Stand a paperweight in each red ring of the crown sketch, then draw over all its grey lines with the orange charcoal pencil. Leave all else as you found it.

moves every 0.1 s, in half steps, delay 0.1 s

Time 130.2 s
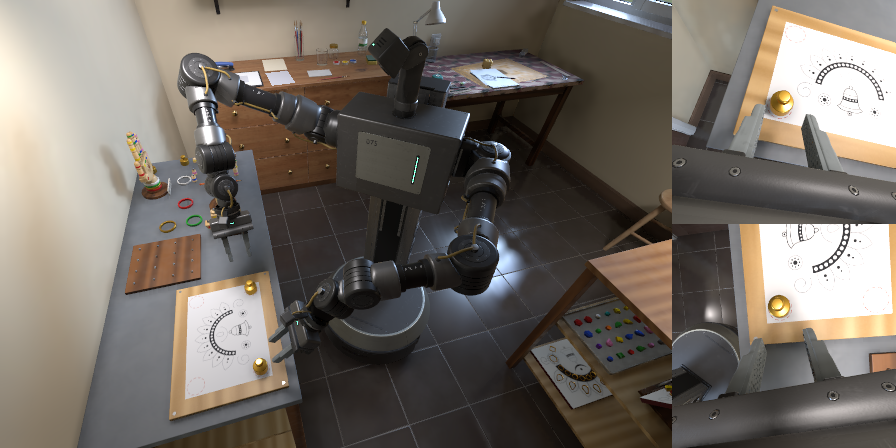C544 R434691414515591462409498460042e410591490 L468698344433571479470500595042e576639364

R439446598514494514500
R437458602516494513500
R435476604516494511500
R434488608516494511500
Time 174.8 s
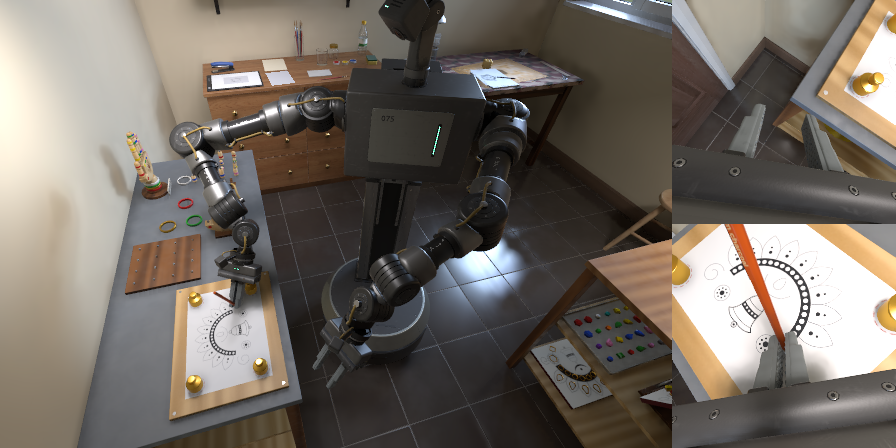C544 R434713383484576438403500526005e401632468 L498698329453580463438500579042e583626384

R514502506
R512502510
R509502516
R503502518
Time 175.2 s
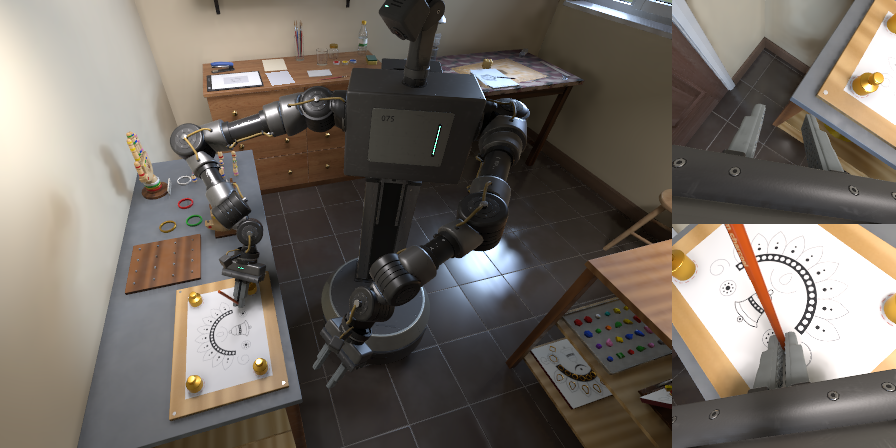C544 R436713385483576438403500526005e401632468 L498698329453580463438500579042e583626384

R499502518
R495502516
R488502514
R484502513
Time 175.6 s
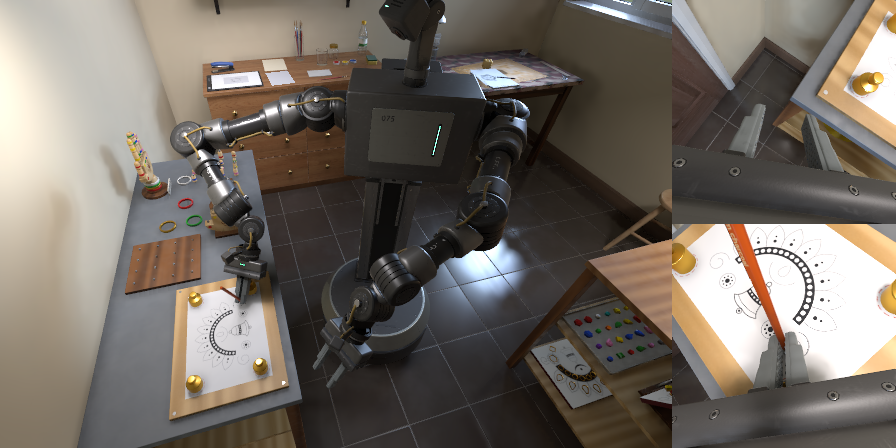C544 R436713388484576437403500526005e401631471 L498698329453580463438500579042e583626384

R484500509
R486496504
R490492498
R499492478
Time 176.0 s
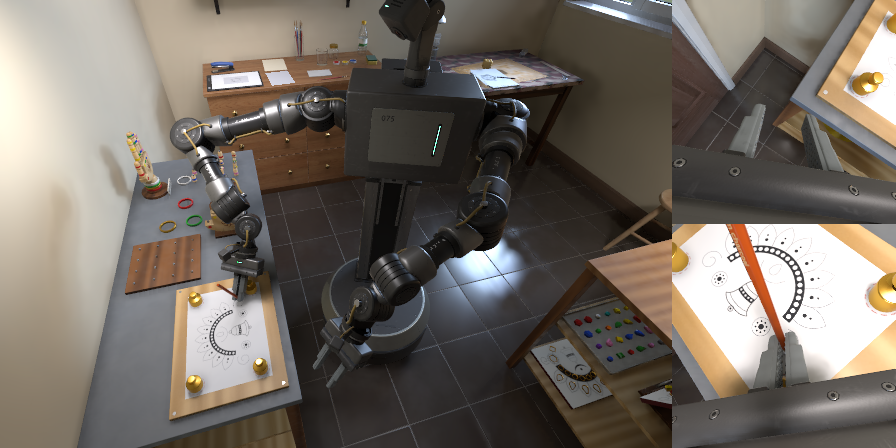C544 R433713389484577438403500526005e400630473 L498698329453580463438500579042e583626384

R507496460e509508462
R507502464
R499508484
R492508500
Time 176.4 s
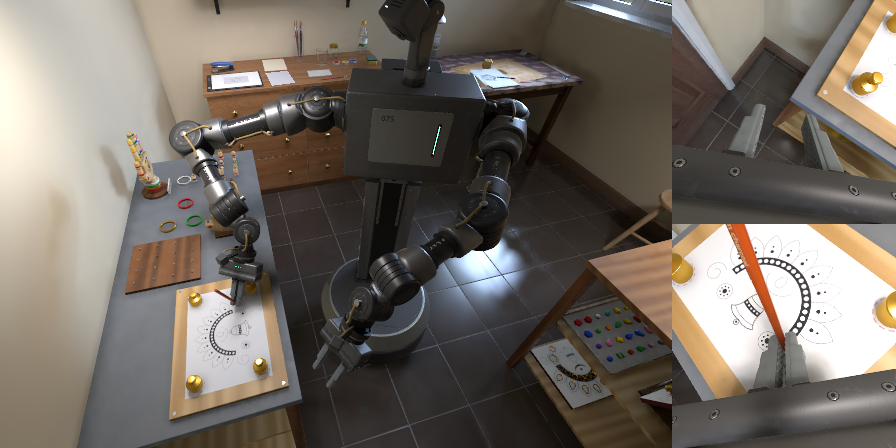C544 R434712384484577438403500526005e401631468 L498698329453580463438500579042e583626384

R490502506
R490502510
R492502510
R498502512
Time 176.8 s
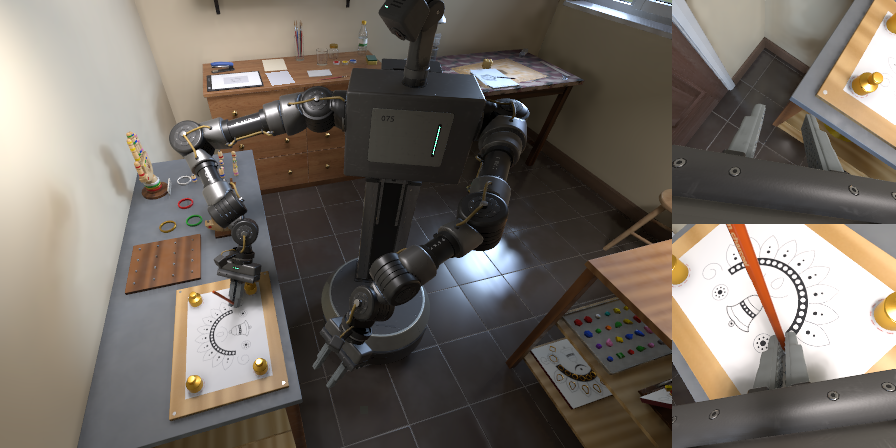C544 R432713384484576437403501526005e400631470 L498698329453580463438500579042e583626384

R500502512
R506502512
R508502510
R508502506
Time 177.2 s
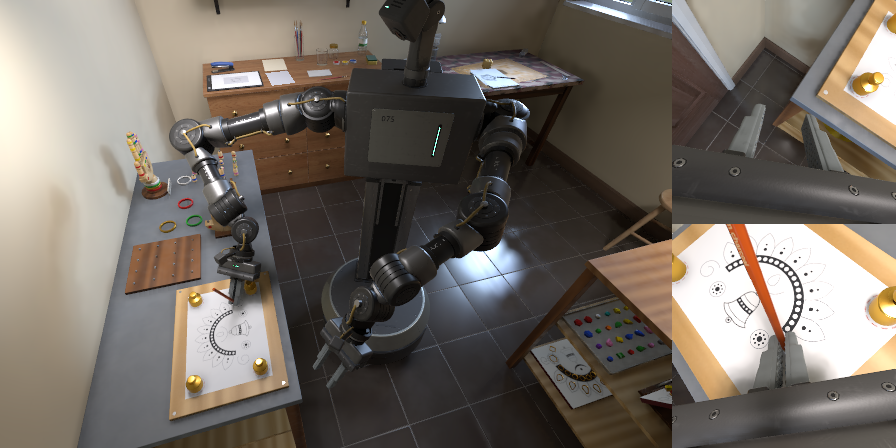C544 R432713386483576437403500526005e400630471 L498698329453580463438500579042e583626384

hold
hold
R506496502
R506492500
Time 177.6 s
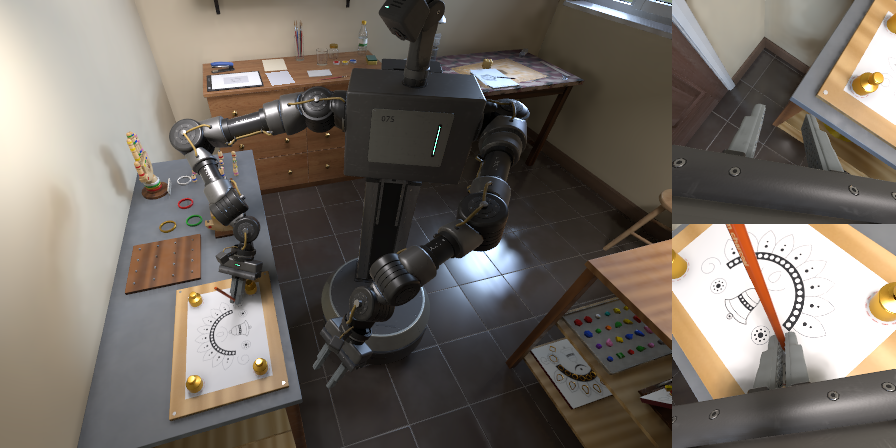C544 R433713387483576438403500526005e400630471 L498698329453580463438500579042e583626384

R495492480
R485496464
R485504468
R490508488
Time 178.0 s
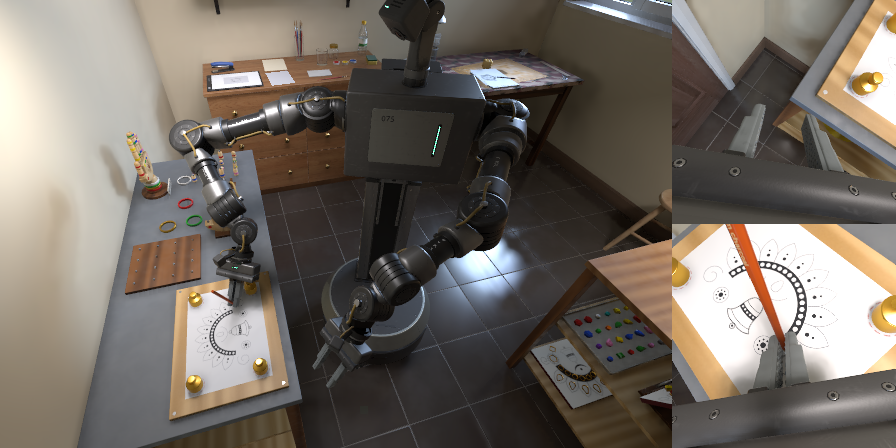C544 R432712383484577438403500526005e401631469 L498698329453580463438500579042e583626384

R492506508
R491500520
R491496520
R494492508
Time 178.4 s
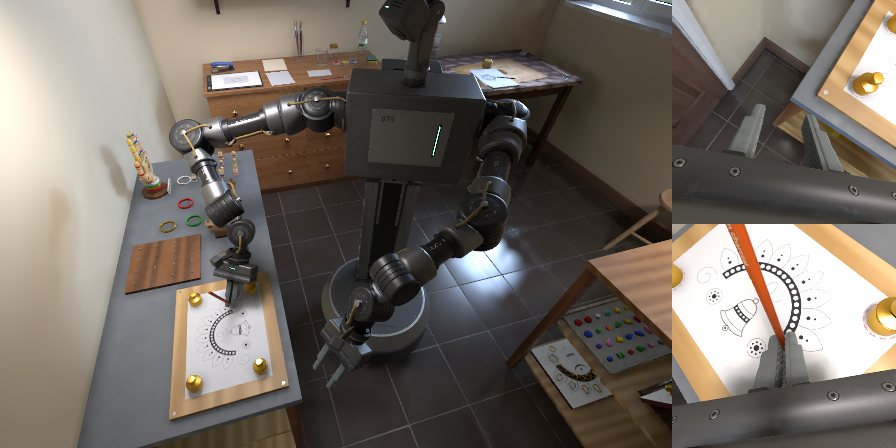C544 R430713385484577438403500526005e400630471 L498698329453580463438500579042e583626384

R495492482
R497496462
R497504468
R496510490
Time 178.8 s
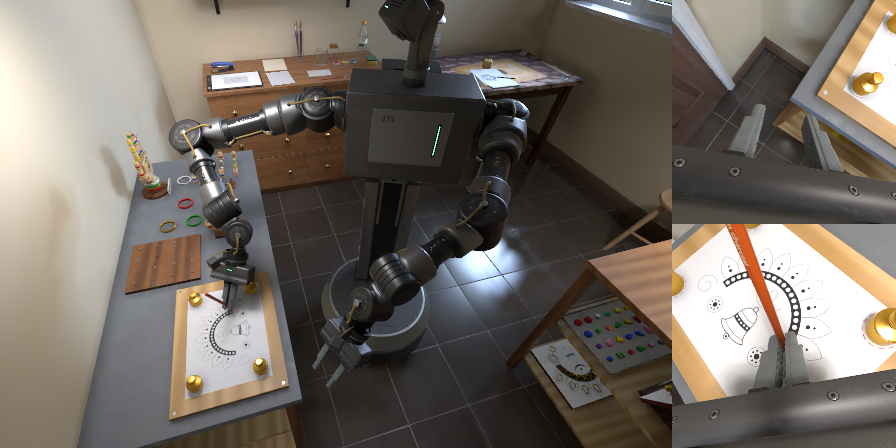C544 R429712380484577438403500526005e401630469 L498698329453580463438500579042e583626384

R492506508
R491502518
R491502520
R489500520
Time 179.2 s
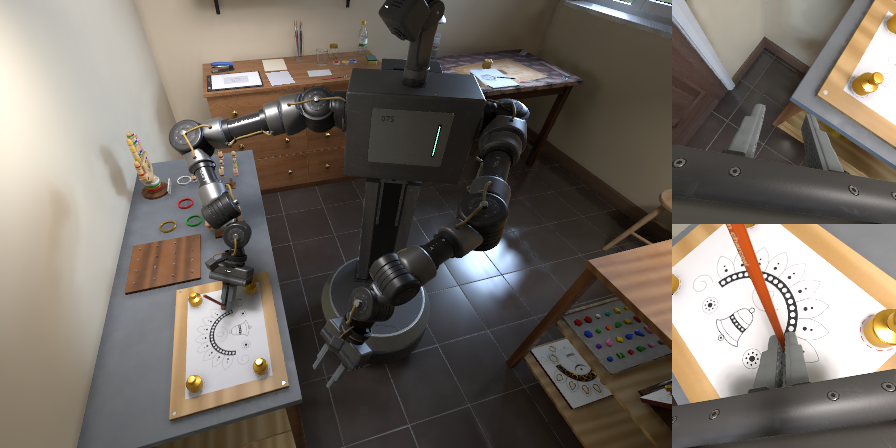C544 R427713382484576438403500526005e400630470 L498698329453580463438500579042e583626384

R487500518
R483500517
R484500513
R484500509
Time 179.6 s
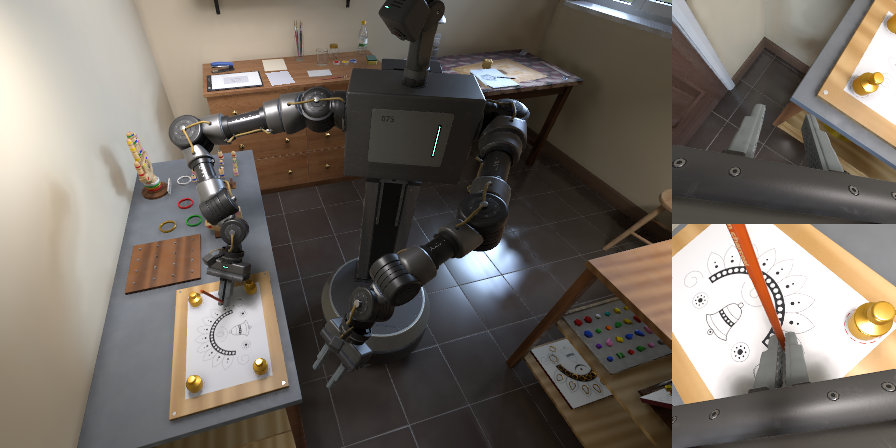C544 R424713385484577438403500526005e400628474 L498698329453580463438500579042e583626384

R484500505
R484500503
R486500502
R486500502
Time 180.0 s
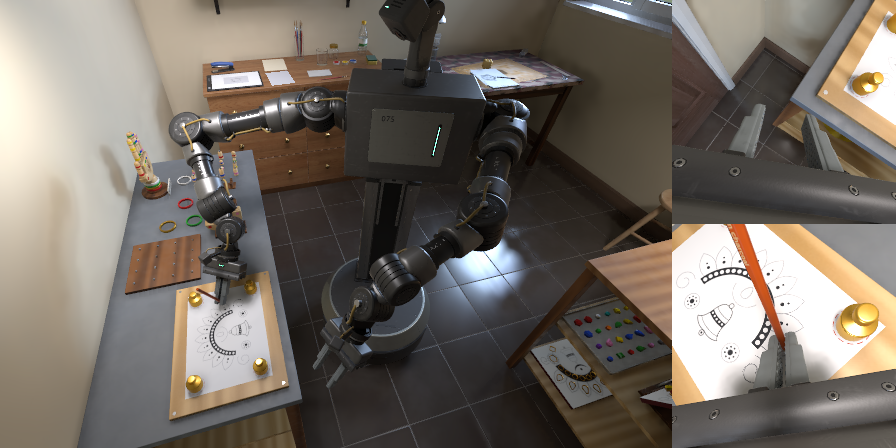C544 R422713386484577438403500526005e399628475 L498698329453580463438500579042e583626384

R488496502
R494492494
R515492459
R532496429e514524434
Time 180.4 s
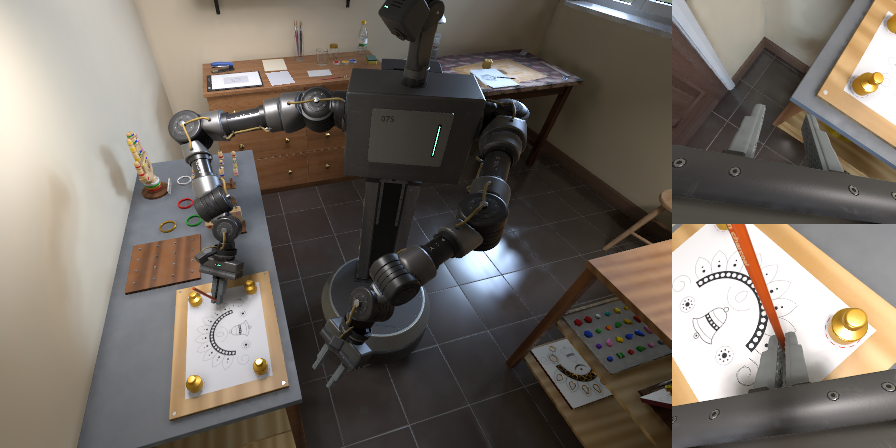C544 R420712384484576438403500526005e399628475 L498698329453580463438500579042e583626384

R528504441
R509508476
R494508506
R489502516
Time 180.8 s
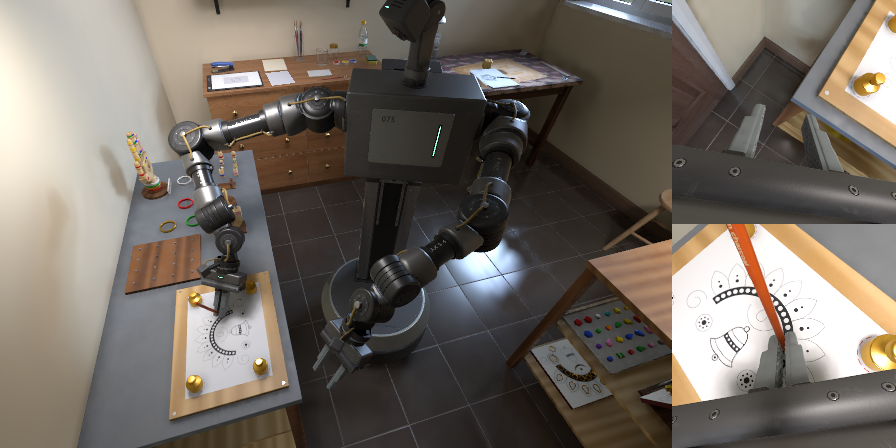C544 R424713376484577438403500526005e401630467 L498698328453580463438500579042e583626384

R487502520
R487502518
R489502520
R491502522
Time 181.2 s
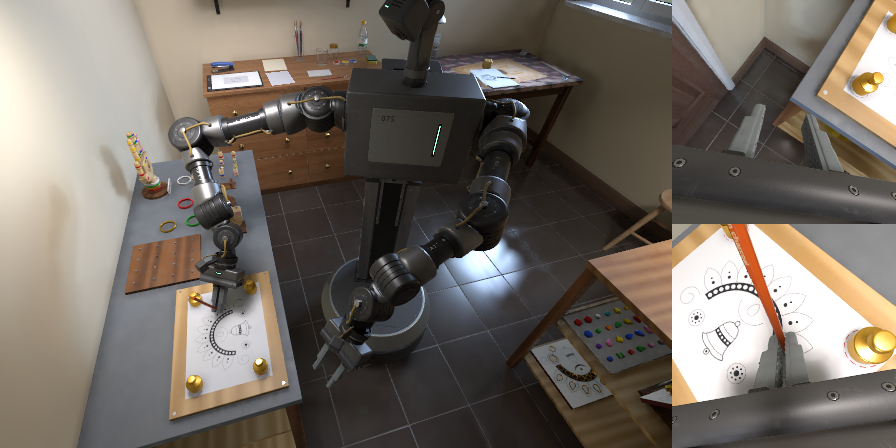C544 R421713380484576437403501526005e400629470 L498698329453580463438500579042e583626384

R493502526
R497502526
R501502524
R505500522
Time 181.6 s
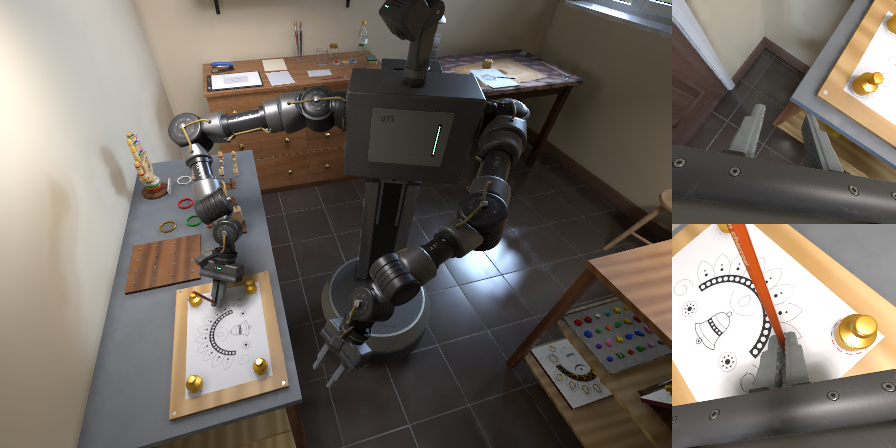C544 R420713384484576437403500526005e399628474 L498698329453580463438500579042e583626384

R505496518
R504492506
R507492470
R510496440
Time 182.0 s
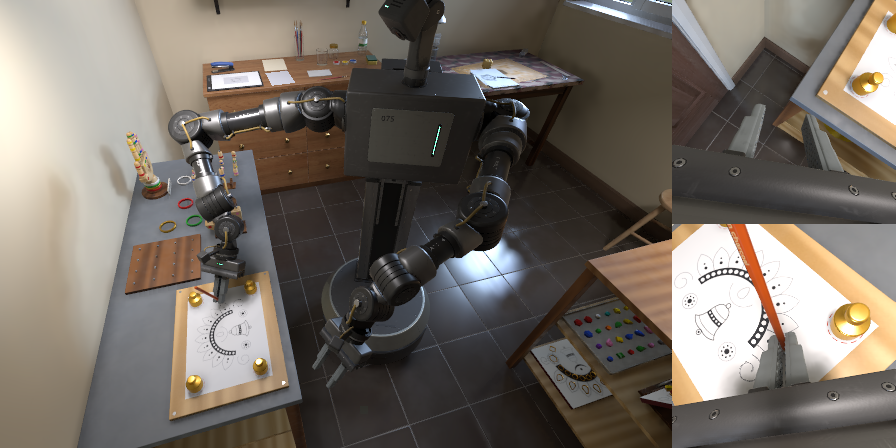C544 R421712387484577438403500526005e399627476 L498698329453580463438500579042e583626384

R508504448
R499508478
R490506504
R486500512
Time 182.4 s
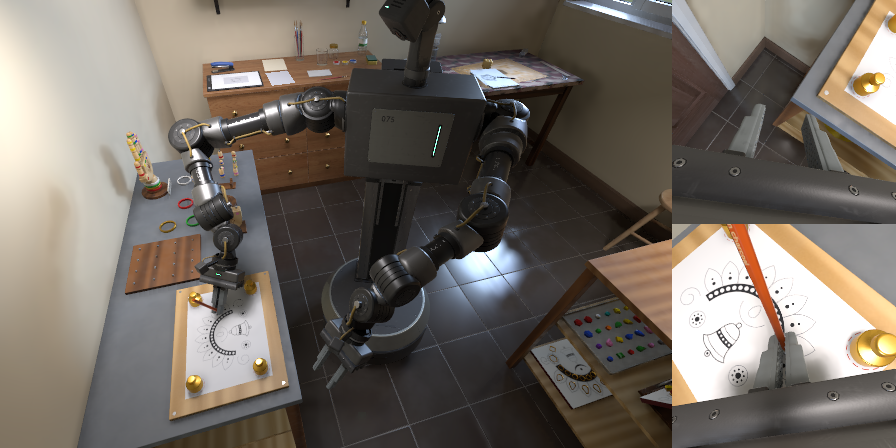C544 R422713378484577438403500526005e400630470 L498698328453580463438500579042e583626384

R484500513
R484500507
R488496502
R494492496
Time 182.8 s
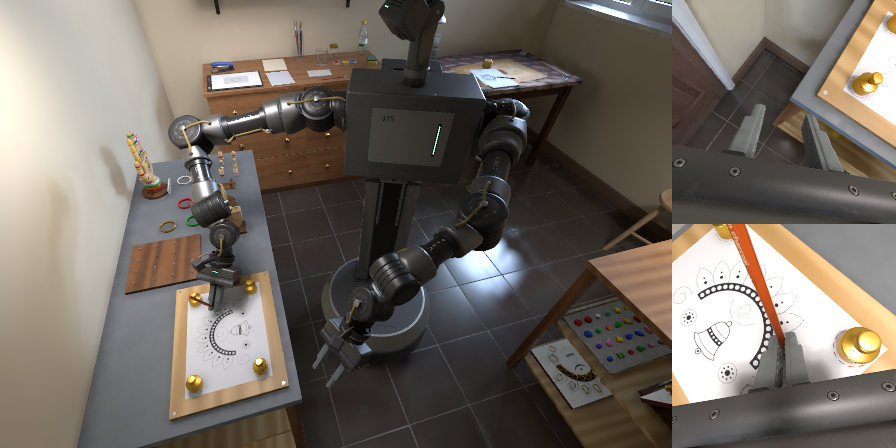C544 R419713381484577438403500526005e400629472 L498698329453580463438500579042e583626384

R507492466
R518496439
R516504447
R505508480
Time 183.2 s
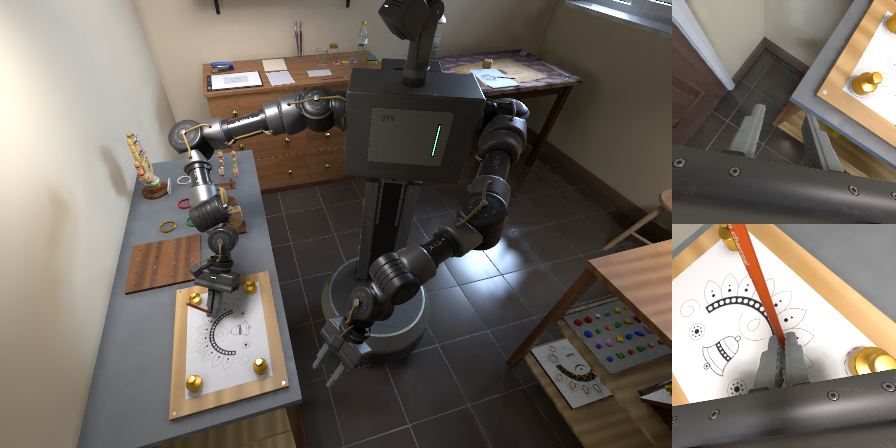C544 R420712373484576438403500526005e401630468 L498698329453580463438500579042e583626384

R494506504
R486502512
R482500513
R482502511
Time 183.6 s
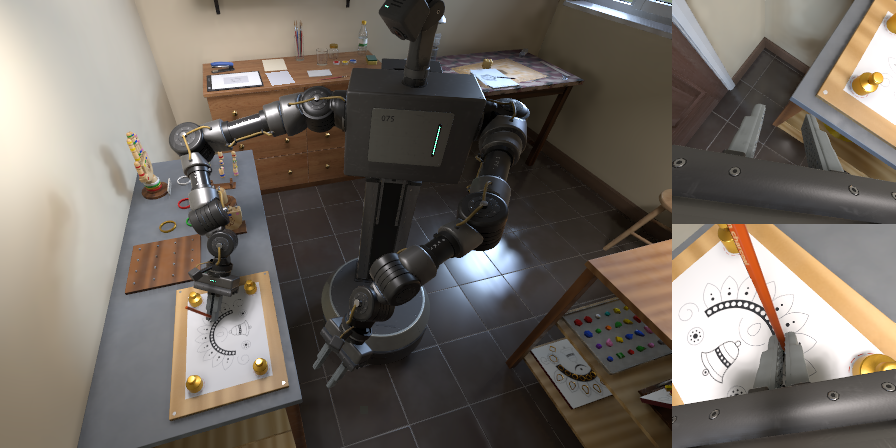C544 R418713374484576438403500526005e401631467 L498698329453580463438500579042e583626384

R484502513
R485502517
R485502523
R489502524
